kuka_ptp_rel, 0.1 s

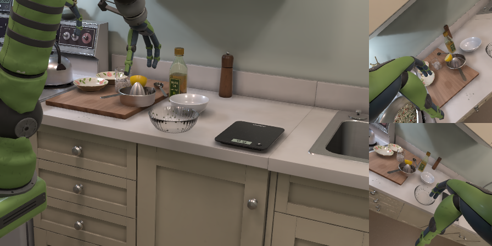R joints 23 -5 25 122 -36 29 26, 524 -292 243, 0 3 -100, 100 -6 0, 115, tips 15 -23 143, 23 106 144, 6 107 144. L joints -18 25 3 89 -38 39 26, 694 94 276, 3 2 -100, -98 22 -2, 100, tips 15 13 146, 23 -101 145, 6 -103 144. Torso joints 497. Camera -873 -1063 605, 87 39 -31, 42 -91 4

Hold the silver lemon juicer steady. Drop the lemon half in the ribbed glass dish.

R: PTP_REL {A1 -1.34, A2 3.64, A3 0.86, A4 -2.86, A5 -4.01, A6 1.93, A7 5.20}
R: GRIP(109.7)
R: SET_thumb({thumb_x -0.1, thumb_y 6.4, thumb_z 1.6})
R: SET_index({index_x 0.0, index_y -4.1, index_z 1.4})
R: SET_middle({middle_x 0.0, middle_y -1.7, middle_z 0.0})
L: PTP_REL {A1 1.72, A2 0.42, A3 1.95, A4 0.13, A5 1.36, A6 -1.09, A7 -4.54}
L: GRIP(102.4)
L: SET_middle({middle_x 0.0, middle_y 2.1, middle_z -0.9})
